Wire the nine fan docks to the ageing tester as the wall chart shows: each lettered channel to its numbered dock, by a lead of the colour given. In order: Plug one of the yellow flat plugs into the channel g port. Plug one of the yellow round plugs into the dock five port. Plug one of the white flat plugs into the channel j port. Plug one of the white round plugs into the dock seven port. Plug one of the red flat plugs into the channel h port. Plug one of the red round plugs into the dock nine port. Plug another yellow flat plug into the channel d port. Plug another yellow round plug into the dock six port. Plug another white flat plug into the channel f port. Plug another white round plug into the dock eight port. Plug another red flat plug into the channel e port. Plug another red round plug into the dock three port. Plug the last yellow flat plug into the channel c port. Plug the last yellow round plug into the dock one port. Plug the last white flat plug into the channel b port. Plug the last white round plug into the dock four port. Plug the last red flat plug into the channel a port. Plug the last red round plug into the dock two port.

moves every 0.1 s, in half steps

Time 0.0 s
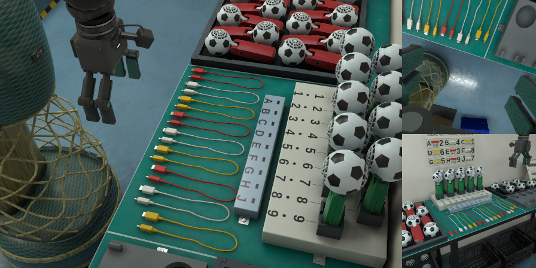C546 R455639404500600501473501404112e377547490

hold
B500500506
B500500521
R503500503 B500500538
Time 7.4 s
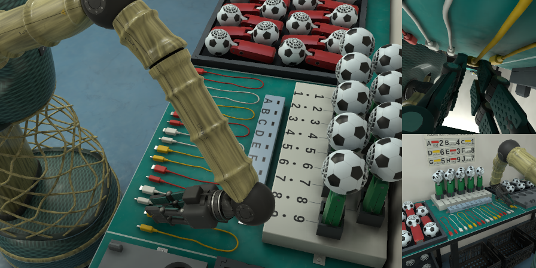C546 R466713393414543527470500405017e451611448

R522420503491500469500
R529426509488500466500
R534440514488500466500
R540456522490500465500
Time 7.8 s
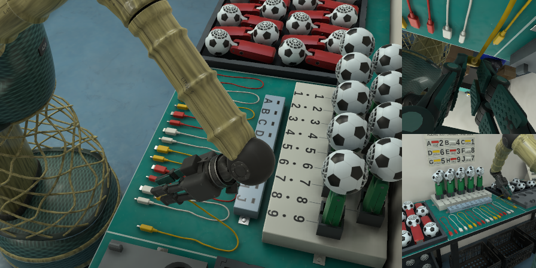C546 R473696395428566523470500405017e442593455

R543468527490500465500
R542478531488500464500
R542486533488500464500
R539490534488500464500
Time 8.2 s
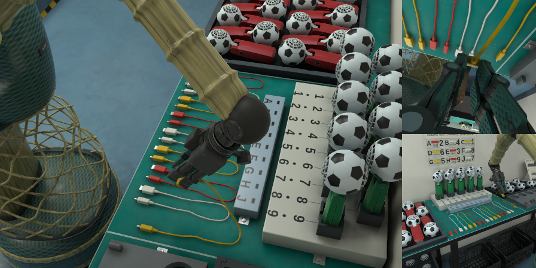C546 R482691402448584516470500405017e434582463

R537494534490500465500e467456543
R537494534490500463500
R539496534488498462500
R539496534488498464500
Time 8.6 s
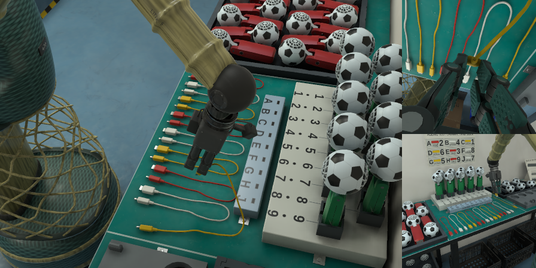C546 R491690409473596509471501404017e427572471

R538498532488500464500
R540500530488500464500
R541500528490500465500
R545500527490500463500
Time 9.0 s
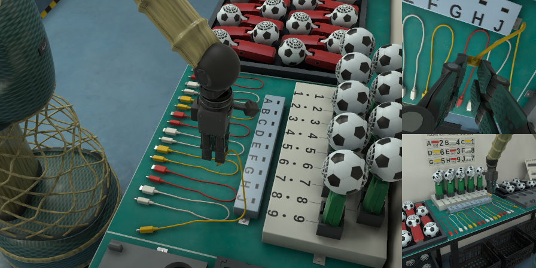C546 R500690416499600500471500404017e420566478

R548502522488500462500
R554506517488498464500e482488506
R557512512490498465500e490494491
R552530506490500467500e499498471
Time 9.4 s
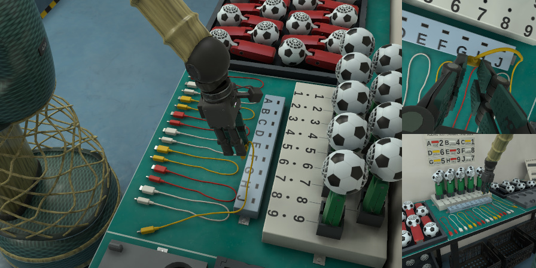C546 R510691419523597493471500404017e416563479

R545546502491500471500e507504452
R531552499496498483500e515514454
R519548498e521520466
R508528500e513512480
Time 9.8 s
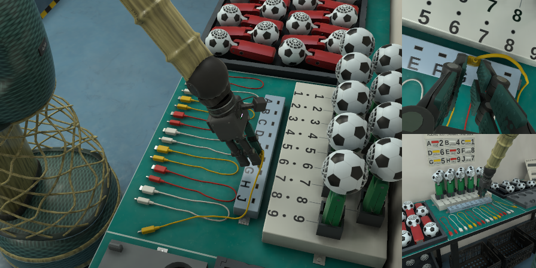C546 R519701419539591489472500404017e419566471

R500508500e504504493
Re500500498
hold
hold
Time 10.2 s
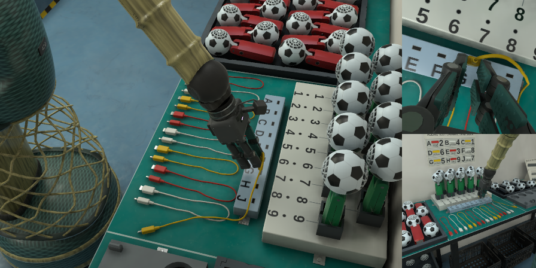C546 R519702419539591489472500404017e420566470

hold
hold
R500500502
hold
hold
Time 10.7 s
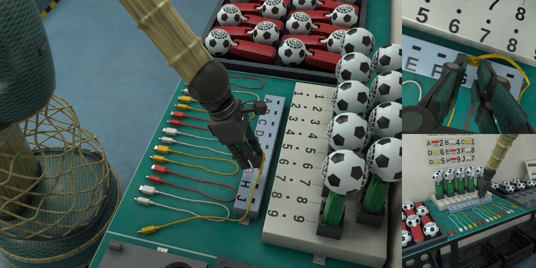C546 R519703420539591489472500404017e420567470

hold
R502504507
R503508511
R502512509
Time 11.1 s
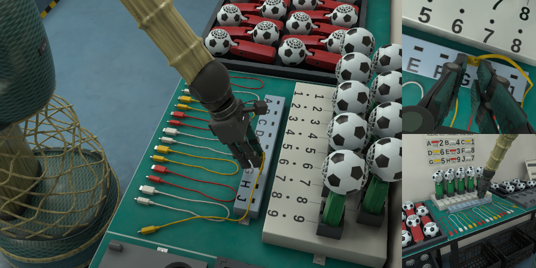C546 R519704421539591489472500404017e421567470

R499510504
R498508501
R500508500
R500510500
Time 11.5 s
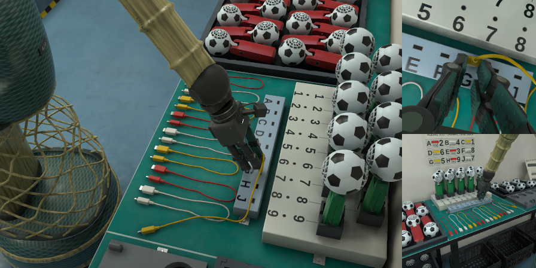C546 R519706421539591489472500404017e422568469

R501512502
R501514502
R501520502
R501524502
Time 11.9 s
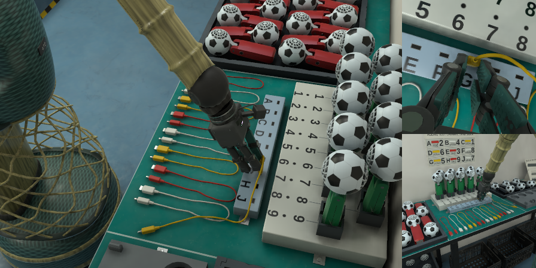C546 R519708421540591488472500404017e422568469

R501524502
hold
hold
R501508502
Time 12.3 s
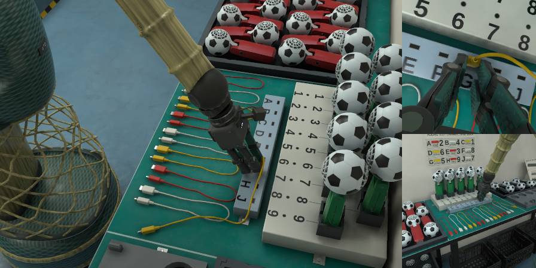C546 R519709421540591488471500404017e422569467

R501502502
R501498502
R499494504
hold
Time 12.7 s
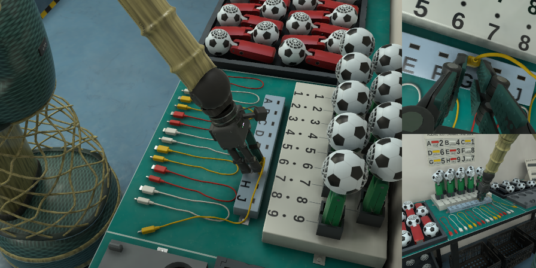C546 R519709421539592488471500404017e423569469

R498494501
hold
hold
R500494502500500500510
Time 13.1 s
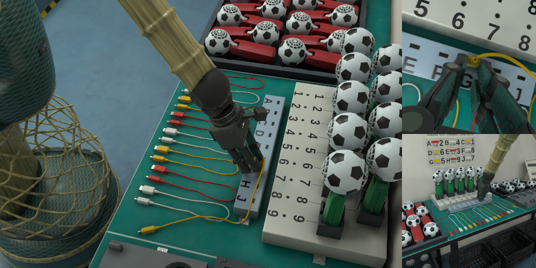C546 R519709421539592489472500404017e423569468

hold
hold
hold
R494488501
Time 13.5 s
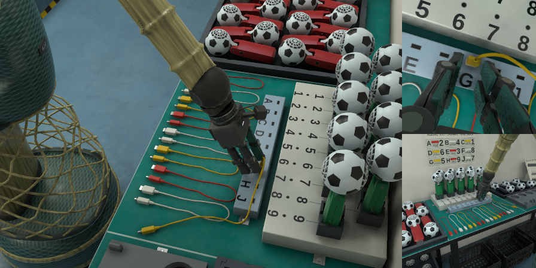C546 R519708421539592489472500404027e422569469

R483464504
R473440508498498508505
R468428507499492522500
R465432502498490533500
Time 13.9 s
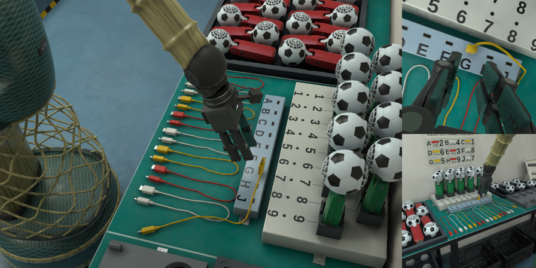C546 R513694422530595489476497403032e417564477

R455446489497490536500
R450462478497488536500
R449480471497488536500
R454494470497488536500
